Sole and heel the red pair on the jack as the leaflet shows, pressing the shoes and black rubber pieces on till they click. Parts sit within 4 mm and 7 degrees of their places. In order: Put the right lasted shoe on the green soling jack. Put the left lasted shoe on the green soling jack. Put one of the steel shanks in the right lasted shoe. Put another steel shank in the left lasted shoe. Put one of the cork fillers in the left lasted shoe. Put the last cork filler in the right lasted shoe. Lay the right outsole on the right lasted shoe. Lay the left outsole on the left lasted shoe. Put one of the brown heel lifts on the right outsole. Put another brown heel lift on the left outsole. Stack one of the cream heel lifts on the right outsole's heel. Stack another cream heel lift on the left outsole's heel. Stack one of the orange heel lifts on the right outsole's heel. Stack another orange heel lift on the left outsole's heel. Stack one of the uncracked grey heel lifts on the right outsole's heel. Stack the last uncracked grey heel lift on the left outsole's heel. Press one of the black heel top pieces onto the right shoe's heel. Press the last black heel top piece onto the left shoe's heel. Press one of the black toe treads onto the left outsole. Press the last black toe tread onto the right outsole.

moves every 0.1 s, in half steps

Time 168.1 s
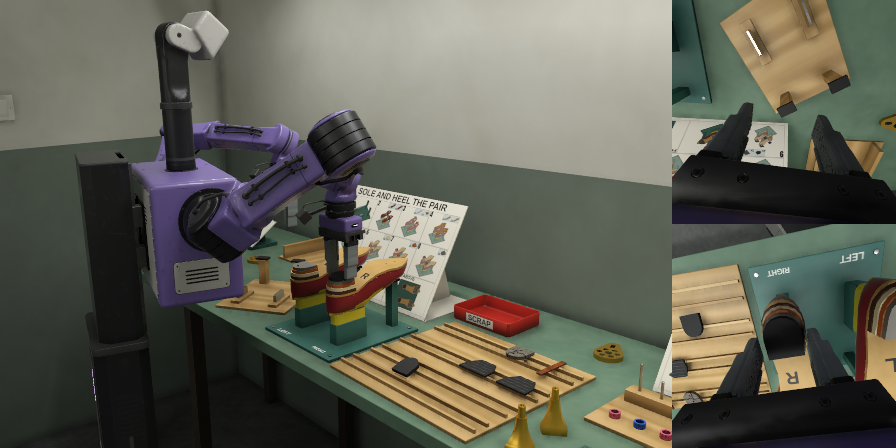C513 R501614608500600499437500578052e503533529 L464606697500600500448500586068e388550734

R507442489500490500500e484494477
R512444479498468502500e489506469
R517460469496444502500e497520466
R521480464492424501500e505528470
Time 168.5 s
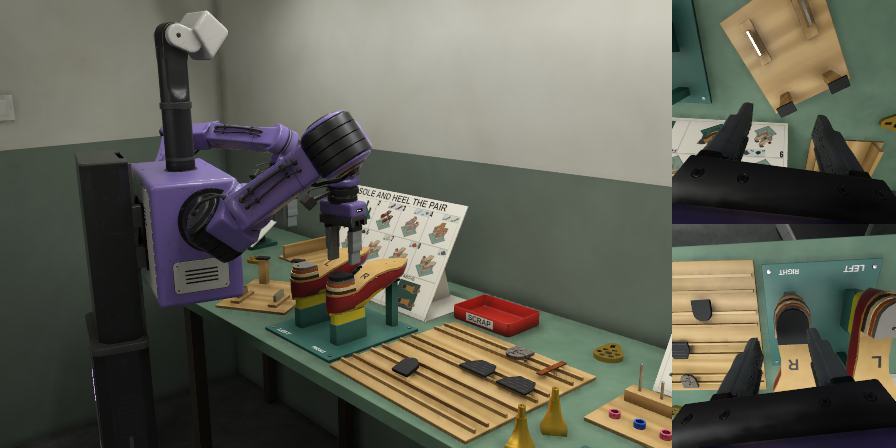C513 R503606605500600499424501565052e500533524 L463606697500600500448500586068e388550734

R523494462492414501500e508534473
R526502460490410501500e510540473
R528508456490408501500
R530512454490406503500
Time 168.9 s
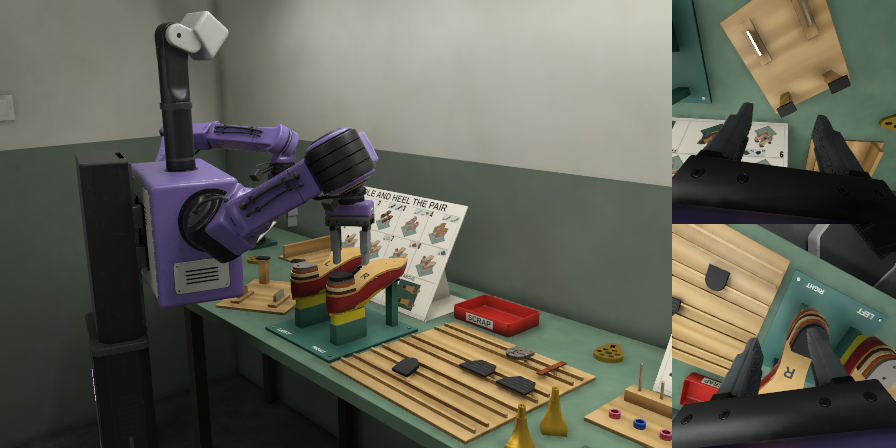C513 R507606599501600494403502522052e502539519 L463606697500600500448500586068e388550734

R530518452490406503500
R532522451490406503500
R532526451492406499500e499552462
R530530452492406497500e498558458
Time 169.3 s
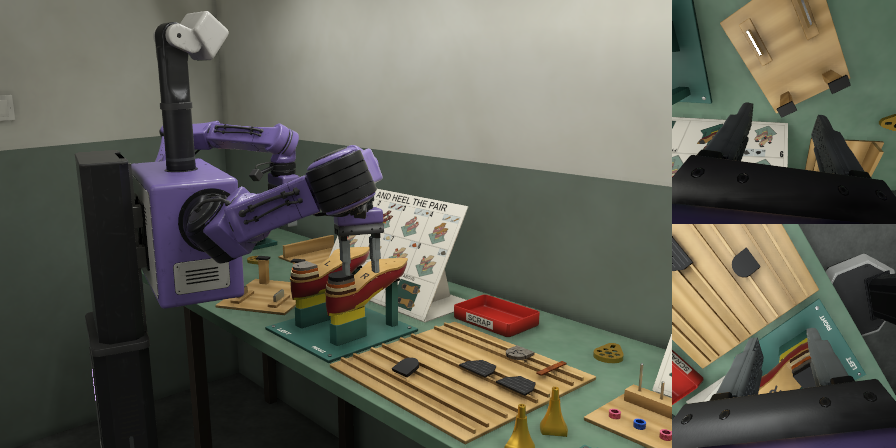C513 R512609591504599490404501472052e502546514 L464606697500600500448500586068e388550734

R532534457494406496500
R532542459495406494500
R531548461497406492500
R531554461497406490500
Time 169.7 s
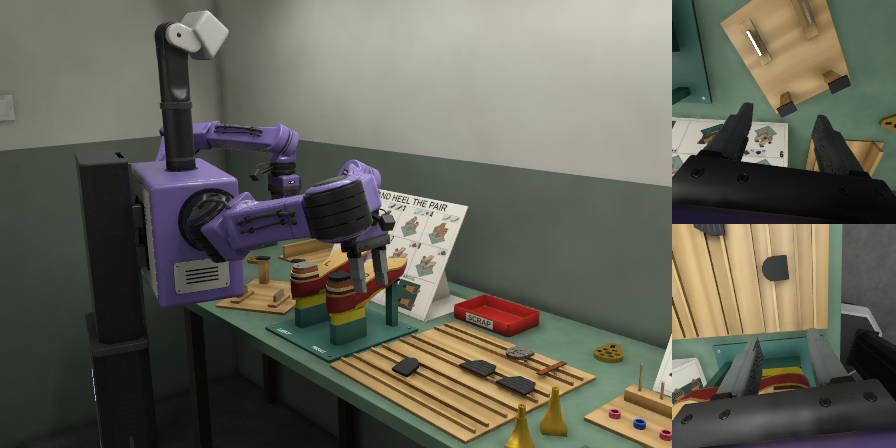C513 R517616585512599492430502428052e501556507 L464606697500600500448500586068e388550734

R532558459497406490500
R532560459497406490500
R530560458497406490500
R529560460497406490500
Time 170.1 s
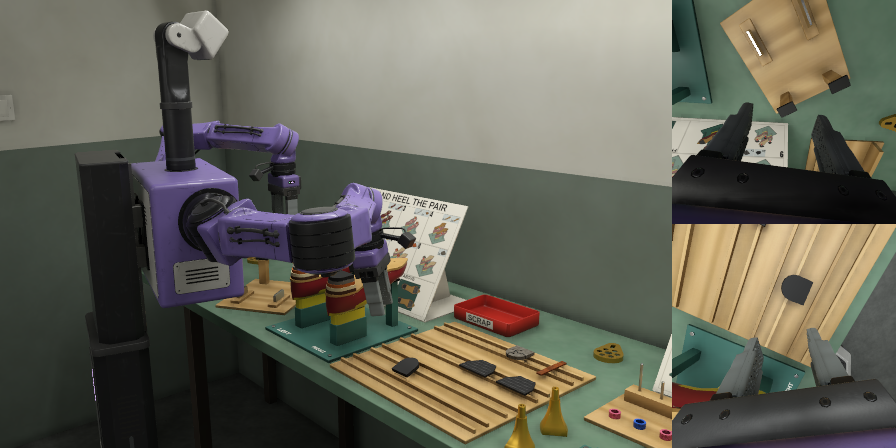C513 R522625578519598499474504403052e494565498 L464606697500600500448500586068e388550734

R529560460499406490500
R529562460499406490500
R529562460499406490500
R528562460497406490500
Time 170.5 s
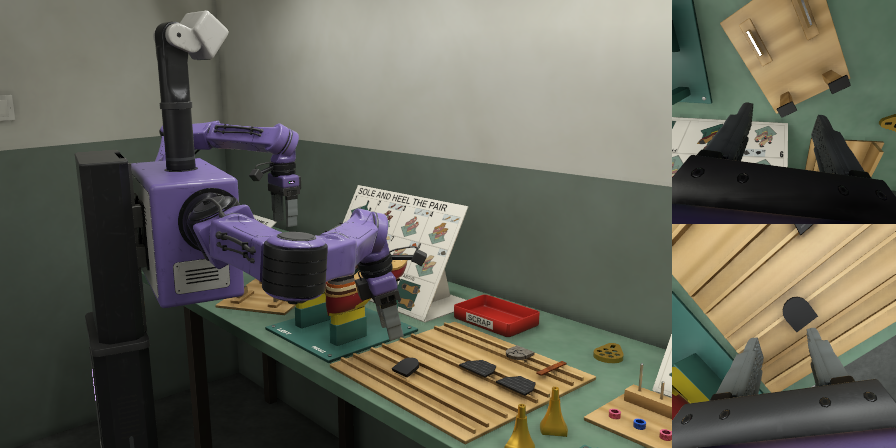C513 R526635572522597509524503403052e484573490 L463606697500600500448500586068e388550734

R525558462497412490500
R523550468499422490500
R516538475499442492500
R509522485498464496500
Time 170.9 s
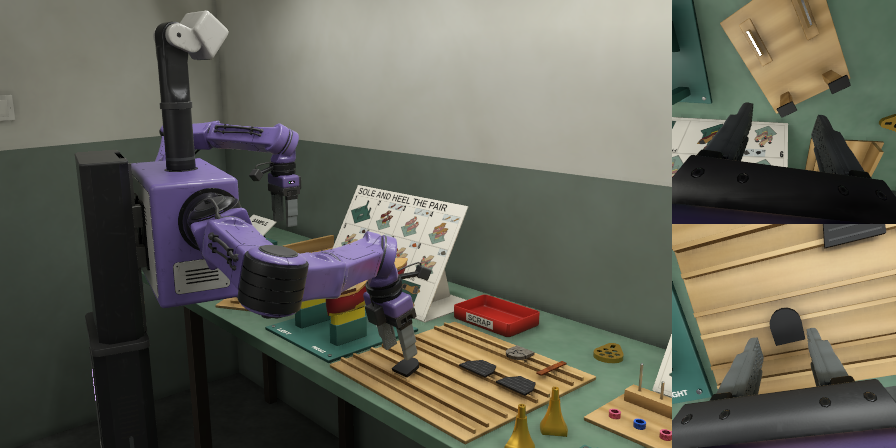C513 R530643567522596517560501420052e477577486 L463606697500600500448500586068e388550734

R505510492
hold
hold
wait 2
R504518504
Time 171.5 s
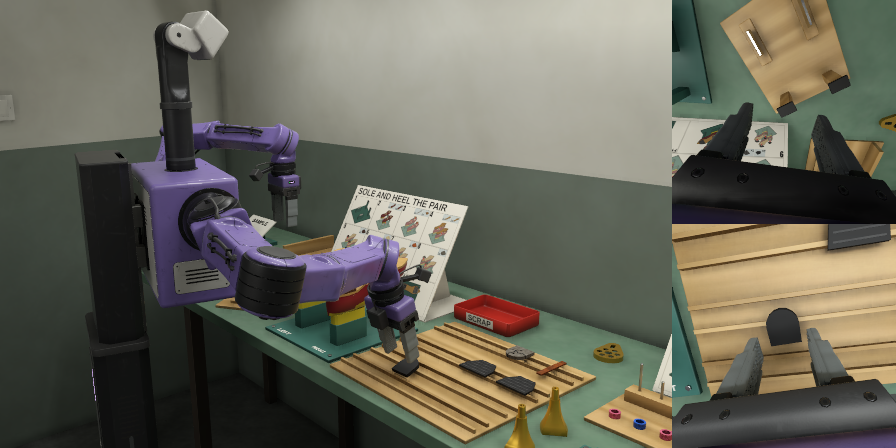C513 R530643566521596517564500423052e476577486 L463606697500600500448500586068e388550734

R509534507
R511548509
R511548509
R507534507
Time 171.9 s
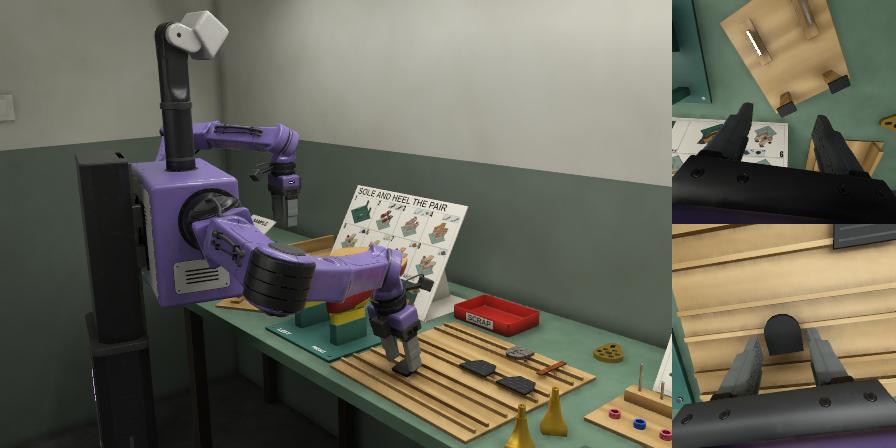C513 R532649568521596517564500423052e479576488 L464606697500600500448500586068e388550734

R504518502500500500460
R502506500500500500460
R500502500500500500460
hold
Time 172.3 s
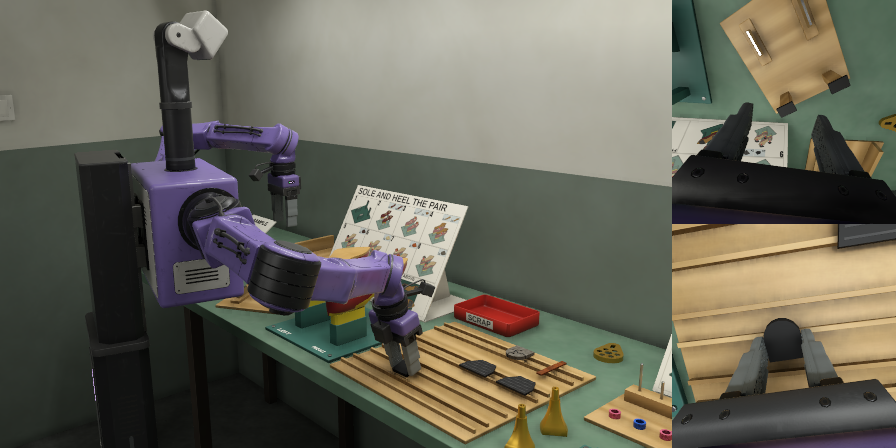C513 R532651568521596517564500423040e481576488 L463606697500600500448500586068e388550734

R500496500
R500474500
R498444502500502500500
R493412509500510500500
R484394519500522502500
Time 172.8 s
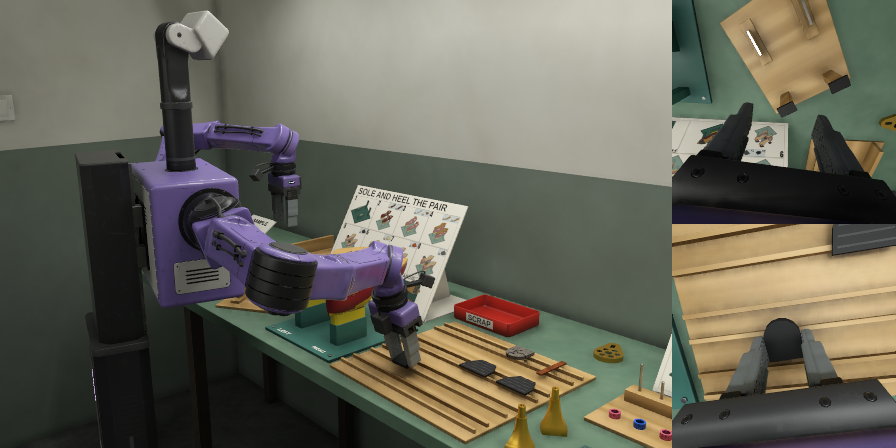C513 R532645568521596517563500422040e479576487 L464606697500600500448500586068e388550734

R473392534500544504500
R464398543499566506500
R457402555499582508500
R451404560497590510500
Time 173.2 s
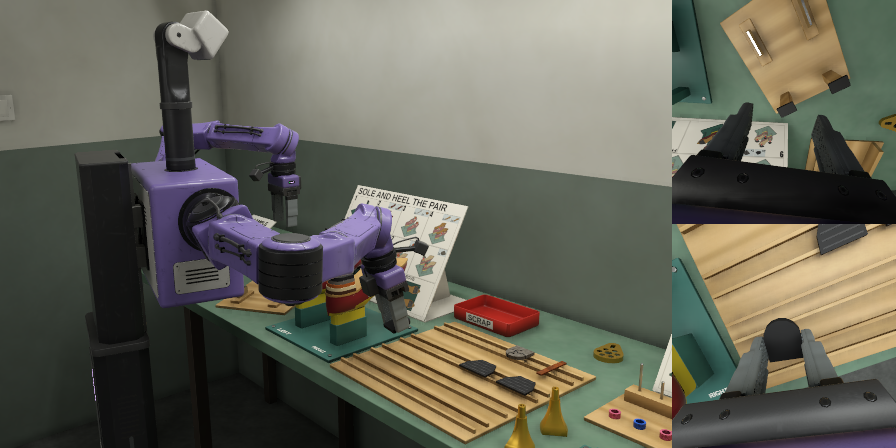C513 R527628574523597511538501407040e484572490 L463606697500600500448500586068e388550734

R448404564497592510500e588430572
R446404564497594508500e581416581
R444412565499594508500e571410588
R444422565499594508500e558404591
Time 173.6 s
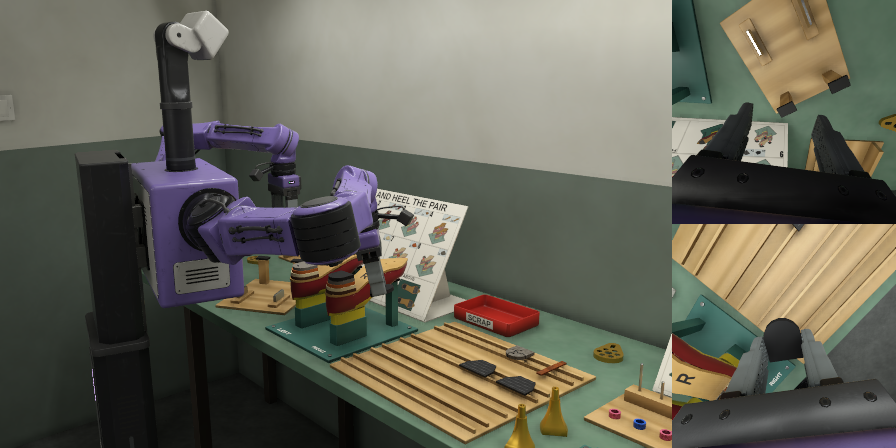C513 R519614584521598499489501401040e497560502 L464606697500600500448500586068e388550734

R442448567501594508500
R442470567503594508500
R440490571505594508500
R439498575505594506500
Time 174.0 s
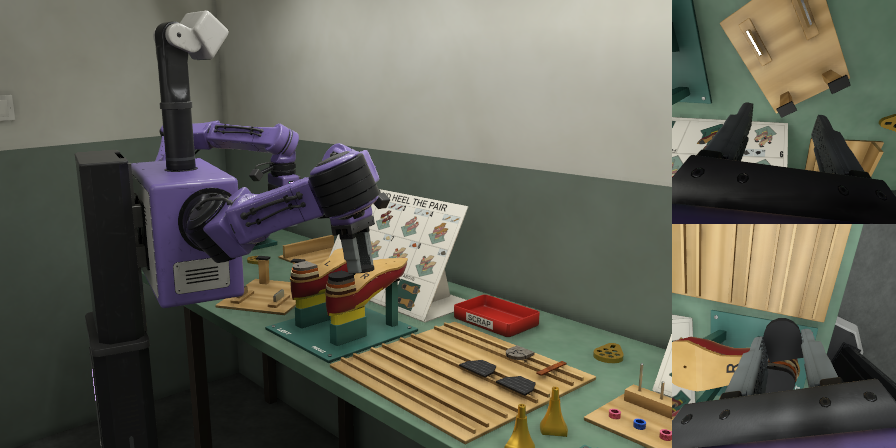C513 R510607595514599491442500419040e504546516 L463606697500600500448500586068e388550734

R442502571508594505500e513436587
R446502566508594503500e503444577
R448502564510594501500e498450570
R450502566510594499500e492450570
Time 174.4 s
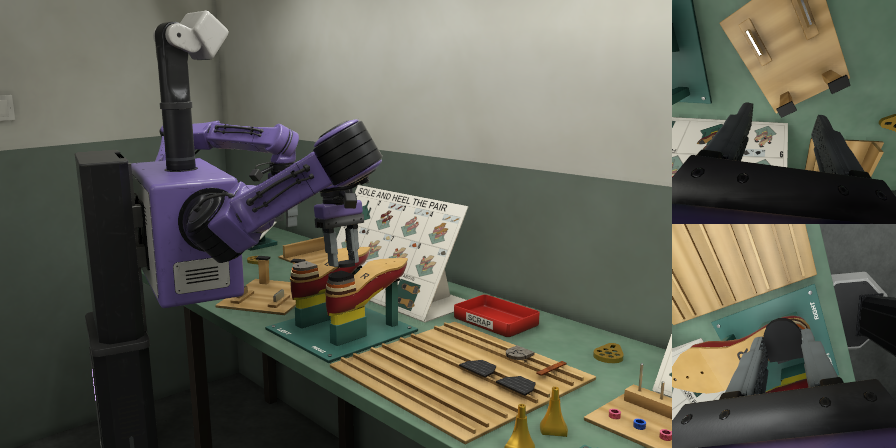C513 R501607606507599489410501457040e505536530 L463606697500600500448500586068e388550734

R448500568510594499500e488448573
R448502572510594499500e484450575
R446500572510594499500e478450574
R446502572510594499500
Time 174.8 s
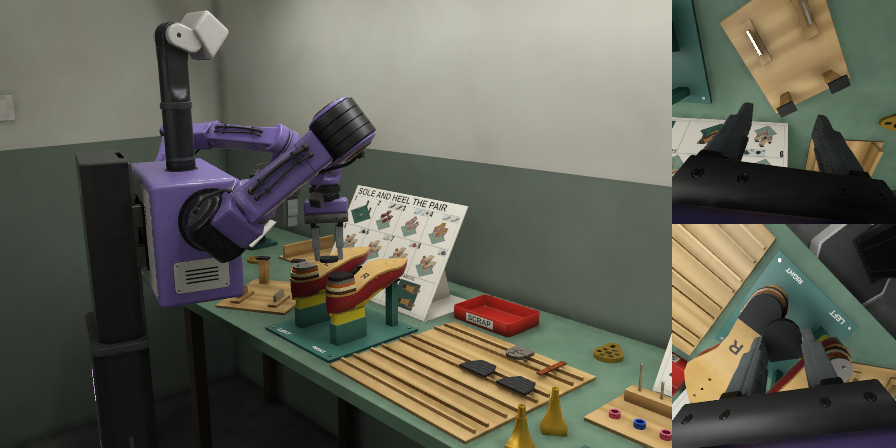C513 R493607616503600491400503507040e503528542 L463606697500600500448500586068e388550734

R446502572512594499500
R448502572512594499500
R450502566512592499500e456458565
R457504561510588499500e457464559
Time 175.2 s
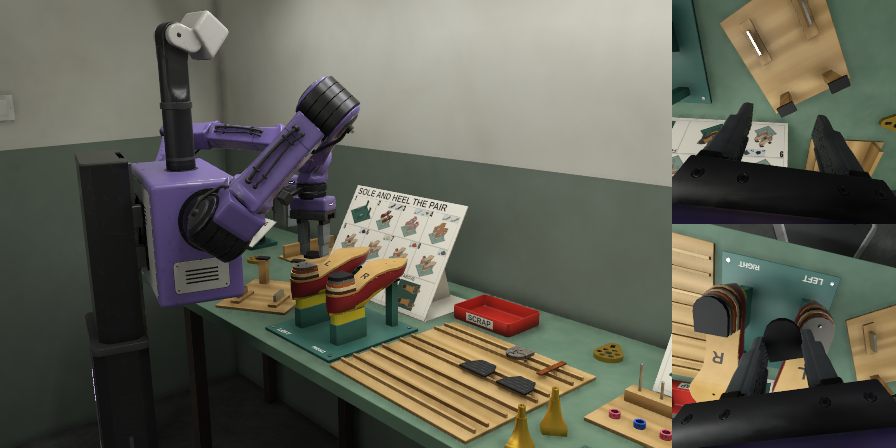C513 R485608627501600496416503555040e496520553 L463606697500600500448500586068e388550734

R464520549508568501500
R473534538506546501500
R484532525
hold
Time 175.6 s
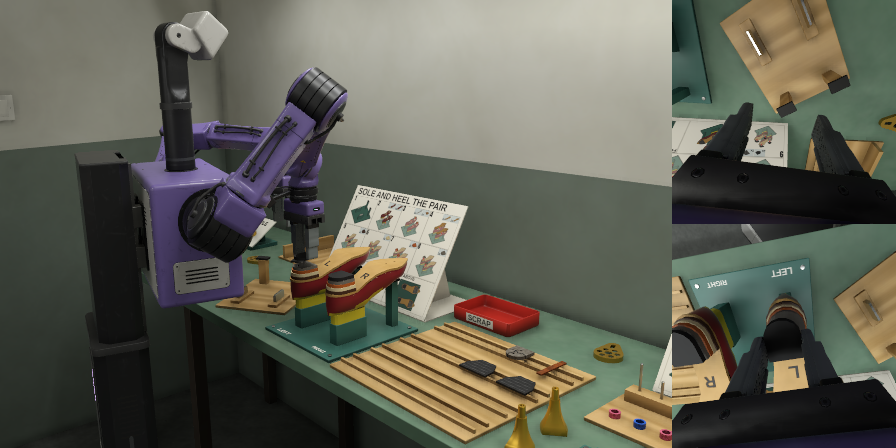C513 R480612634500600499437501578040e492517562 L463606697500600500448500586068e388550734

R498508504
R498502500
hold
hold
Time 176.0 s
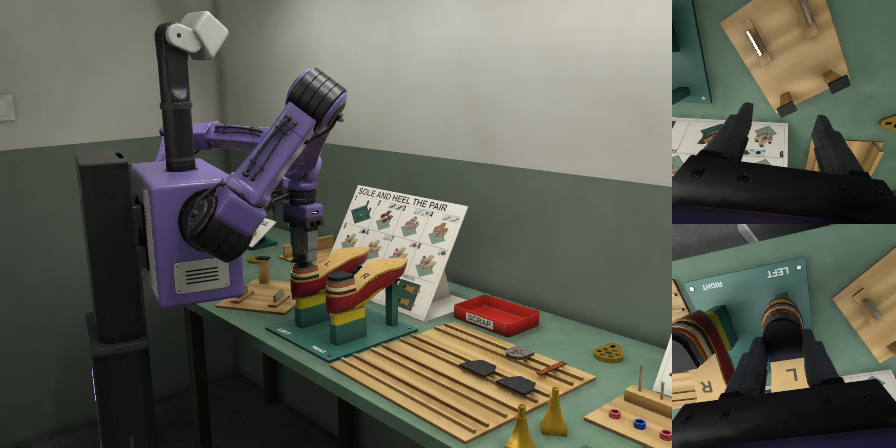C513 R479613635500600500438500578041e492517562 L463606697500600500448500586068e388550734

R502504500
R502510498
R502518498
R502526498
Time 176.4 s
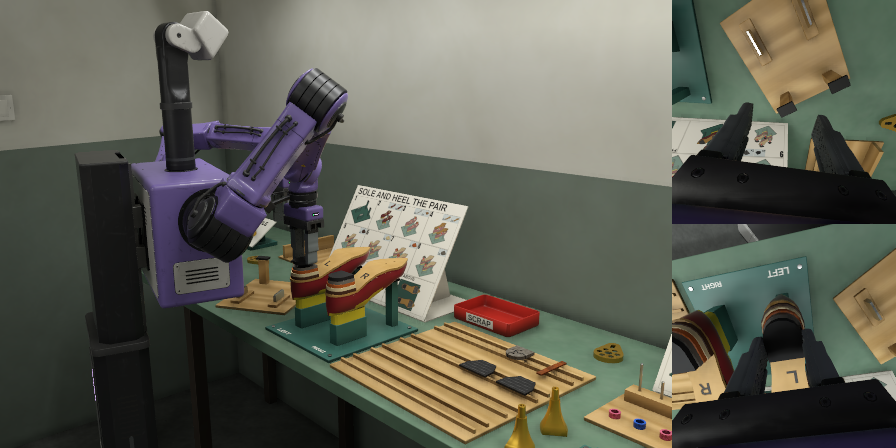C513 R480614635500600500438500578041e492517563 L463606697500600500448500586068e388550734

R500532500
R500534500
R500536500
R500534500500500500500
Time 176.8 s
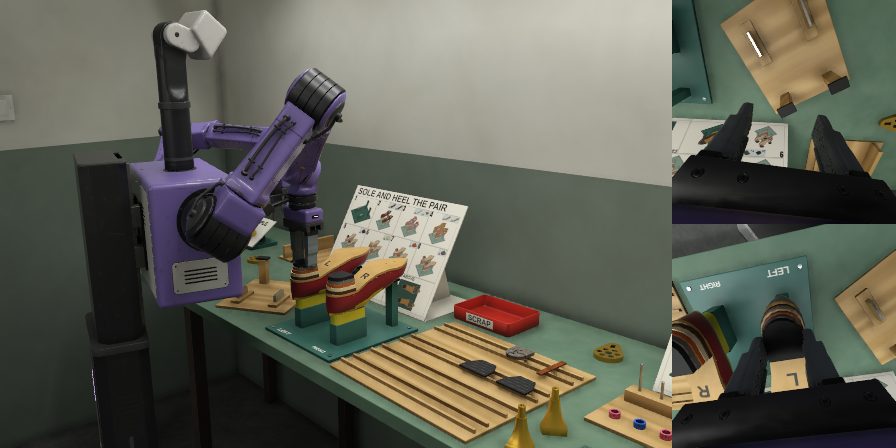C513 R480615635501600500438500578042e492517564 L463606697500600501448500586068e388550734

R502526500
R502516500
R502504500e506506497
R502496500e507504493
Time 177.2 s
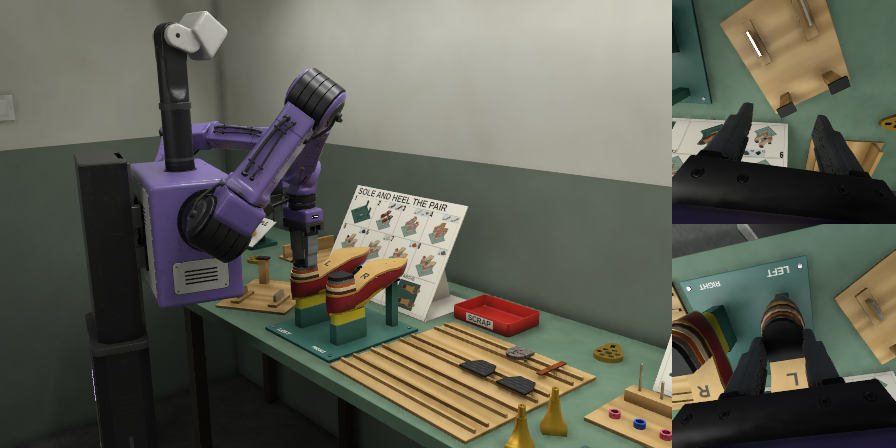C513 R480615635501600500438500578042e492517564 L463606697500600500448500586068e388550734

R502494500e506502495
Re502500496
hold
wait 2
R502494500500500502510
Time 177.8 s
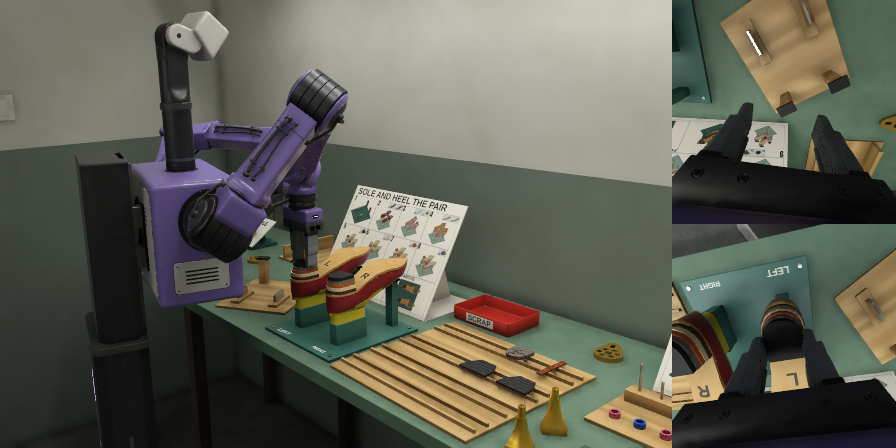C513 R480615635501600500438500578042e492518563 L463606697500600500448500586068e388550734

hold
hold
hold
R500486500
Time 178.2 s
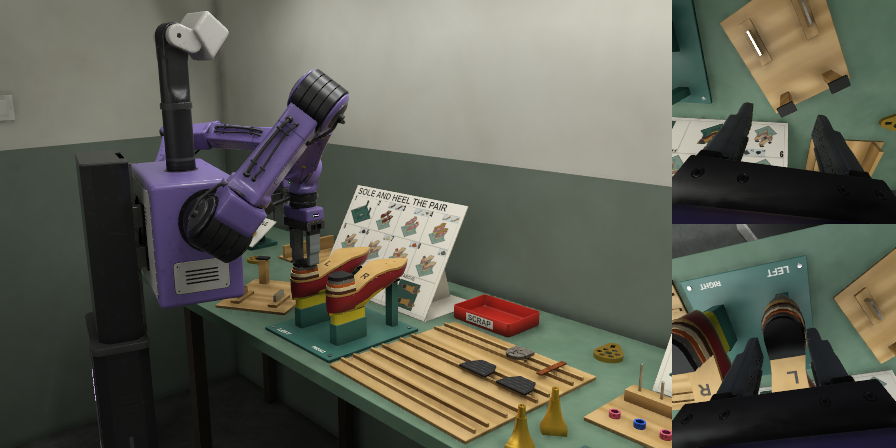C513 R480614635500600500438500578052e493518563 L464606697500600500448500586068e388550734

R502462498
R517442485500492500515
R543440462500480500500
R570454438500468500500e528518406
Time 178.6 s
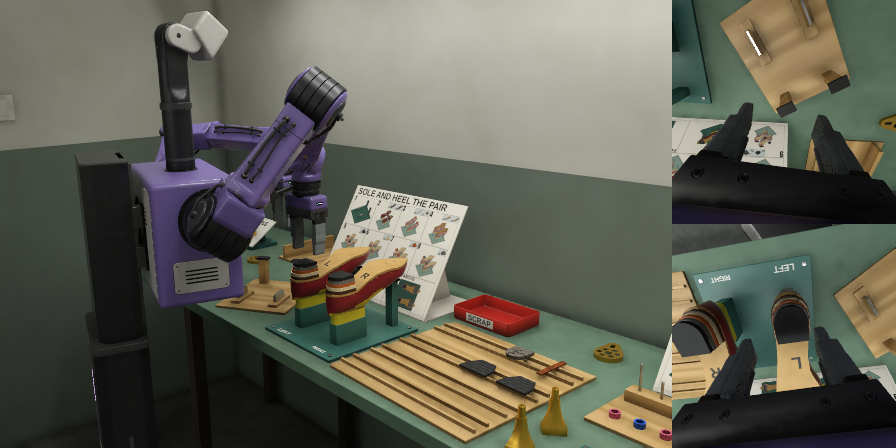C513 R483606632500600500434500575067e492517557 L463606697500600500448500586068e388550734

R593478418500460500500e539538393
R606498409498456500500e544552389
R611510405498454500500e538562389
R611514405498452500500e531566392
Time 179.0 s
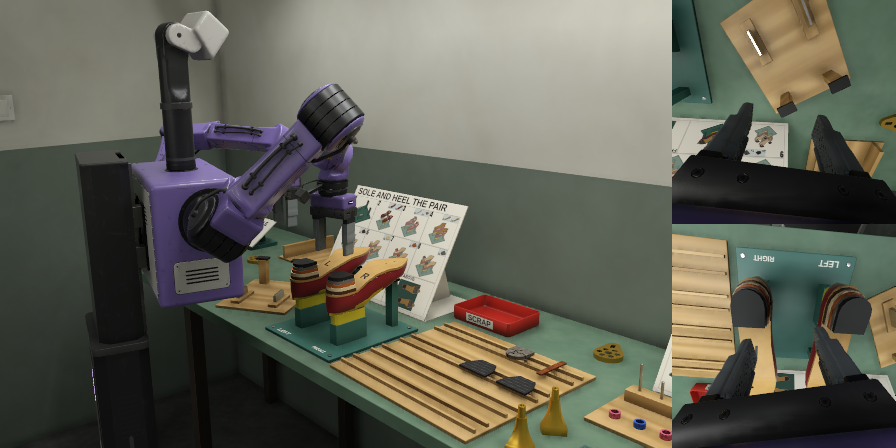C513 R499605618500600501418499558067e498523540 L464606697500600500448500586068e388550734

R611514403498452500500e523568396
R613516403498452498500e515570401
R613518401498452498500e508572408
R613522403498452498500
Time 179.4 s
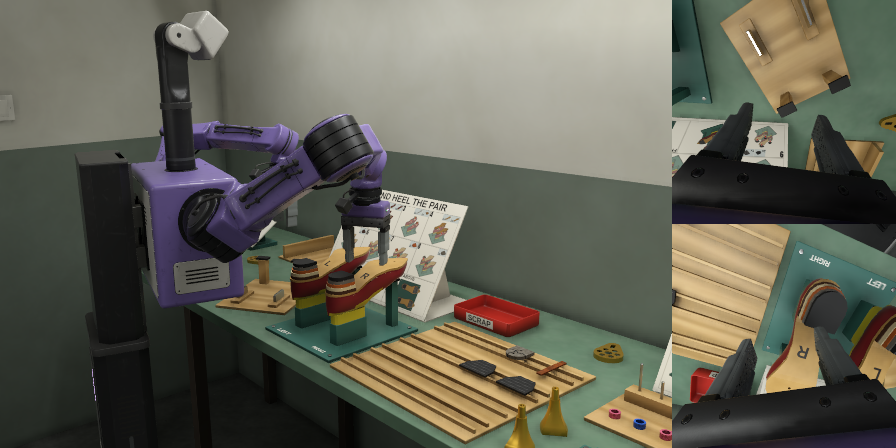C513 R517607604500600501406499534067e501534524 L463606697500600500448500586068e388550734

R611528403498454500500
R611534405498454500500
R609542405498454500500
R608548407498454498500e500568454
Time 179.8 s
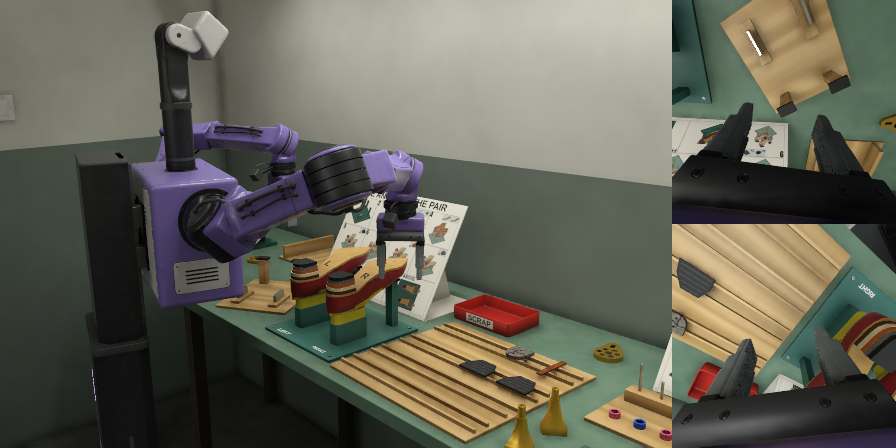C513 R534612589499600501401499510067e501545513 L463606697500600500448500586068e388550734

R606552407498456498500
R606556409498456498500
R606556409498456498500
R606556409498454498500
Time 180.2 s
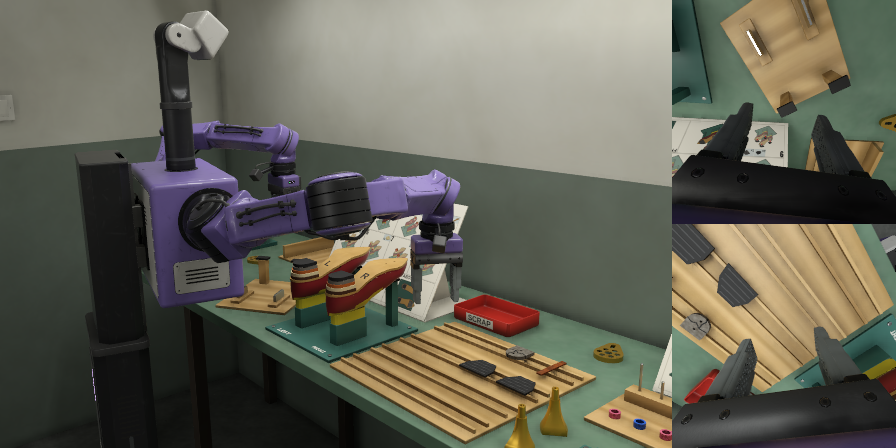C513 R550620575499600500401499486067e501554508 L463606697500600500448500586068e388550734

R606556409500454498500
R606558409500452500500
R606560411500452498500
R604564413498454498500
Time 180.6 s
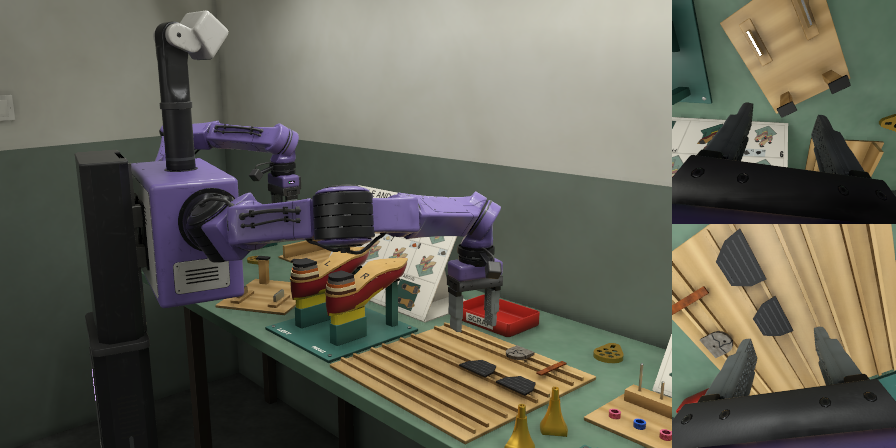C513 R566629561499600501408499462067e503559508 L463606697500600500448500586068e388550734

R600570414498458498500e526540524
R591570421498464498500e529540531
R578564432500470498500
R558550451500478498500
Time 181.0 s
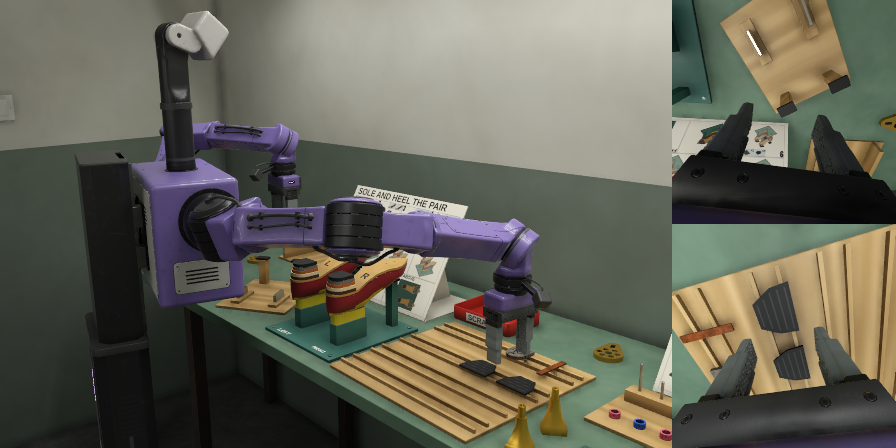C513 R580640549499600500417499445067e507564513 L464606697500600500448500586068e388550734

R535530471
hold
hold
hold
hold
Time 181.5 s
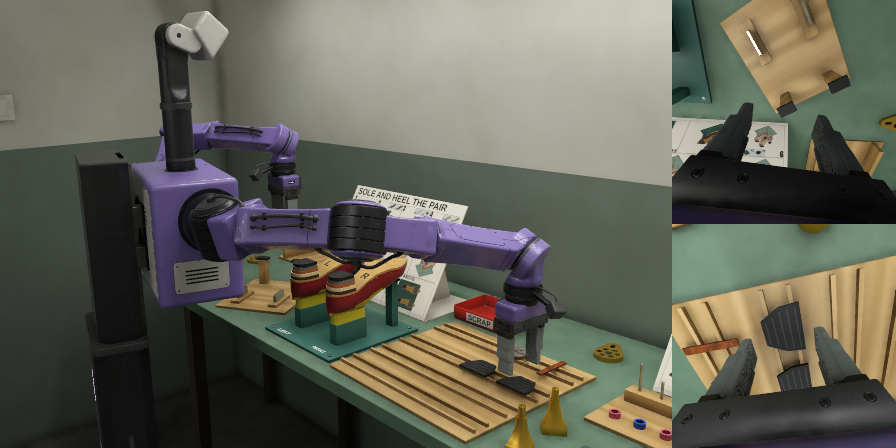C513 R583642547500600500419500441067e509566515 L463606697500600500448500586068e388550734

R502520500500498498500
R502540500500496498500
R502552500
R502552500
